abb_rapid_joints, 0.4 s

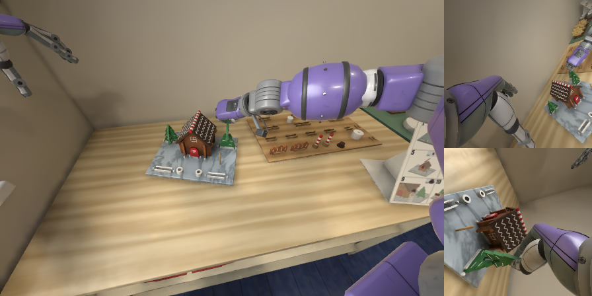R joints 124 65 -113 108 44 -30 5, 596 -262 155, 53 -31 -79, 56 83 6, 0, tips 15 37 124, 17 55 125, 6 45 63, -11 43 56. L joints 107 33 -39 70 82 -80 -21, 650 151 374, 17 -20 -97, -63 74 -26, 96, tips 15 12 123, 21 -106 124, 4 -106 125, -13 -107 122. Torso joints 427. Base. Camera 161 -34 511, 64 -30 -71, -43 -91 0
T_ROB_R: MoveAbsJ [123.5,64.7,-113.5,108.2,44.4,-29.5,5.3], vmax, fine, tool0;
T_ROB_R: g_MoveTo 0.0;
T_ROB_R: Set_thumb [15.1,37.2,123.8];
T_ROB_R: Set_index [16.7,55.2,124.9];
T_ROB_R: Set_middle [6.3,45.2,62.5];
T_ROB_R: Set_ring [-10.7,43.1,56.0];
T_ROB_L: MoveAbsJ [106.7,32.6,-38.9,69.9,82.2,-80.0,-20.6], vmax, fine, tool0;
T_ROB_L: g_MoveTo 96.0;
T_ROB_L: Set_thumb [15.1,12.0,123.1];
T_ROB_L: Set_index [21.1,-105.7,124.2];
T_ROB_L: Set_middle [4.0,-106.2,125.3];
T_ROB_L: Set_ring [-12.5,-106.8,121.6];
Set_torso [427.3];
Set_base [0.0,0.0,0.0];

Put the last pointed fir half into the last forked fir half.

T_ROB_R: MoveAbsJ [117.8,63.8,-111.7,106.6,37.7,-27.8,9.5], vmax, fine, tool0;
T_ROB_R: Set_thumb [16.9,47.2,120.7];
T_ROB_R: Set_index [17.9,46.3,122.1];
T_ROB_R: Set_middle [6.3,45.2,62.4];
T_ROB_R: Set_ring [-10.8,43.2,56.0];
Set_base [0.0,-0.1,0.0];
